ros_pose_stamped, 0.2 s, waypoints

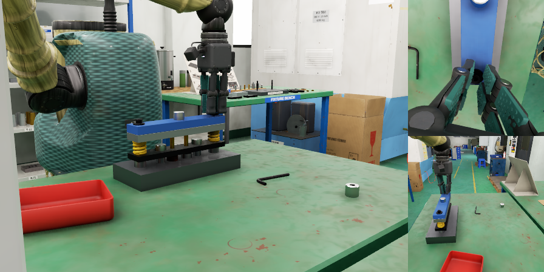R 575 32 1000, 0 0 -100, -98 18 0, 17. Base. Camera 1378 -572 1125, -80 57 -19, 58 81 0
pose: {position: {x: 0.5746, y: 0.0325, z: 1.0001}, orientation: {x: 0.641, y: -0.768, z: 0.000, w: 0.001}}
gripper: {position: 0.0166}
base: {forward: 0.0000, left: 0.0000, turn_left: 0.000}

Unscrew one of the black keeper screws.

pose: {position: {x: 0.5740, y: 0.0328, z: 1.0010}, orientation: {x: 0.444, y: -0.896, z: 0.004, w: 0.000}}
